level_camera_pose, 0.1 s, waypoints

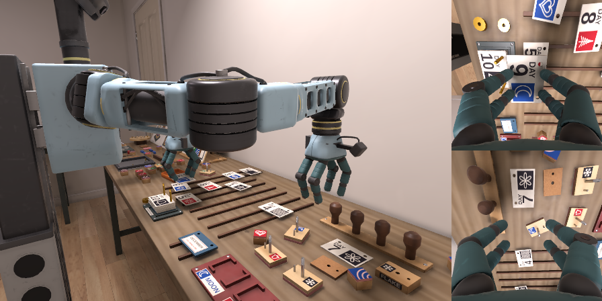R 213 231 570, 0 100 0, -87 0 -49, 55, tips 19 -36 131, 19 36 131, -19 36 131, -19 -36 131. L -150 253 811, -1 100 0, 86 1 51, 38, tips 19 27 131, 19 -27 131, -19 -27 131, -19 27 131. Base. Camera 357, -1 22 98, 100 4 0
R553558392500600500413500451055t500500500i500500500m500500500r500500500 L462563453499600500586501551038t500500500i500500500m500500500r500500500 B500500500

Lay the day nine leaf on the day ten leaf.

R553558392500600500413500451056i500501500 L458564450499600500586501551023t500495499i500510498m500510498r500491498
